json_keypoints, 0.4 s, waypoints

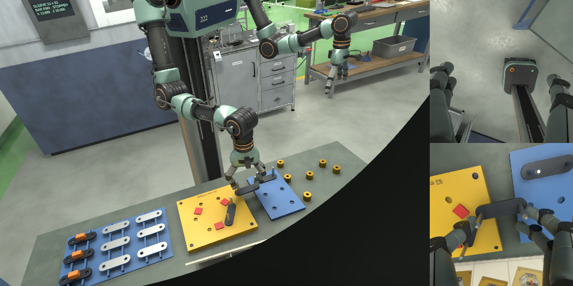R 458 -306 82, 0 0 -100, 62 78 0, 60, tips 0 -43 145, 12 40 147, -12 28 146. L 497 261 210, 0 0 -100, 0 -100 0, 126, tips 0 75 145, 12 -74 147, -12 -74 147. Base. Camera 843 -761 680, -61 54 -58, 73 67 -14
{"right": {"points": [457.7, -306.3, 202.2, 433.6, -337.6, 82.1, 483.1, -274.9, 82.3], "thumb": [0.0, -42.5, 145.4], "index": [11.5, 40.4, 146.8], "middle": [-11.5, 28.5, 146.1]}, "left": {"points": [497.2, 261.2, 329.8, 496.9, 188.0, 209.9, 496.9, 334.1, 209.7], "thumb": [0.0, 75.1, 145.4], "index": [11.5, -74.1, 146.5], "middle": [-11.5, -74.1, 146.5]}, "base": [0.0, 0.0, 0.000]}

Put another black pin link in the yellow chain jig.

{"right": {"points": [390.8, -382.9, 200.5, 371.0, -408.0, 80.5, 410.9, -357.5, 80.6], "thumb": [0.0, -33.2, 144.5], "index": [11.5, 29.0, 145.8], "middle": [-11.5, 27.4, 145.5]}, "left": {"points": [497.5, 260.5, 330.0, 497.2, 187.4, 210.1, 497.2, 333.5, 210.0]}, "base": [0.0, 0.1, 0.000]}
